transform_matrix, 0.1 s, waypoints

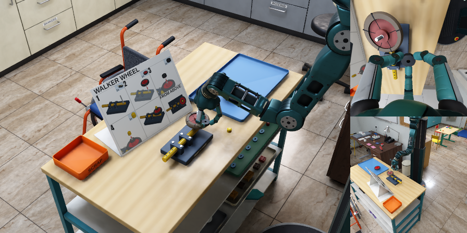R 496 -67 145, 2 -1 -100, -73 68 -2, 27, tips 0 -21 152, 18 10 152, -20 11 150. Base. Camera 136 1105 1201, 29 -71 -64, -93 -37 -2
matrix: -0.679 -0.734 0.020 0.496 -0.734 0.679 -0.014 -0.067 -0.003 -0.024 -1.000 0.145; gripper: 0.027; thumb: 0.000 -0.021 0.152; index: 0.018 0.010 0.152; middle: -0.020 0.011 0.150
base: 0.000 0.000 0.000

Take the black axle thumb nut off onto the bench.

matrix: -0.776 -0.631 0.017 0.457 -0.631 0.775 -0.015 -0.024 -0.003 -0.023 -1.000 0.073; gripper: 0.012; thumb: 0.000 0.001 0.140; index: -0.006 -0.006 0.135; middle: -0.002 0.000 0.139
